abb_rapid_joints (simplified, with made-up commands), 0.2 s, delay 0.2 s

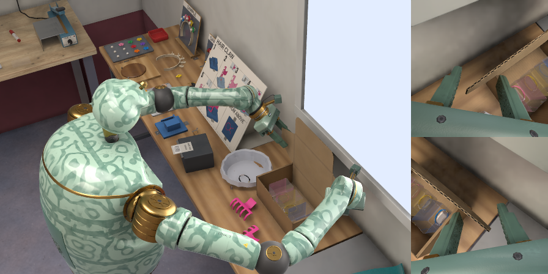R joints 75 52 -57 73 112 -80 -8, 646 -338 161, 41 40 -82, 69 -72 -1, 51. L joints 83 17 -72 64 93 -59 6, 689 10 163, 43 -55 -72, -79 -61 0, 51. Torso joints 296. Base. Camera -261 -1221 1479, 35 68 -64, 85 -51 -8
T_ROB_R: MoveAbsJ [74.8,51.6,-57.3,72.7,112.0,-79.6,-8.1], v10, fine, tool0;
T_ROB_R: g_MoveTo 50.6;
T_ROB_L: MoveAbsJ [83.0,16.8,-72.3,64.3,93.2,-59.3,5.8], v10, fine, tool0;
T_ROB_L: g_MoveTo 51.0;
Set_torso [295.9];
Set_base [0.0,0.0,0.0];

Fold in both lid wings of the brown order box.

T_ROB_R: MoveAbsJ [73.7,54.8,-58.8,80.2,105.2,-74.9,4.2], v150, fine, tool0;
T_ROB_R: g_MoveTo 44.6;
T_ROB_L: MoveAbsJ [83.4,19.0,-75.8,72.4,81.9,-58.2,24.9], v200, fine, tool0;
T_ROB_L: g_MoveTo 43.0;
Set_base [0.1,0.0,0.0];
